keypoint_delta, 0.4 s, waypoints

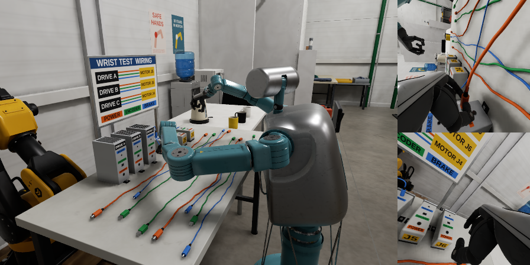R -17 333 1486, -16 99 4, -69 -14 71, 15, tips 17 25 106, 17 68 108, 6 43 74. L -202 463 1175, -60 76 26, -40 0 -92, 5, tips 19 -32 107, 18 -60 108, 6 -45 63. Base. Camera 530, 0 30 95, 100 2 0

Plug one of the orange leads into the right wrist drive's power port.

R500500500503501496497499503t500500500i500500501m500500500 L498506500502500504497500494t501482490i504518489m500500500 B499500500
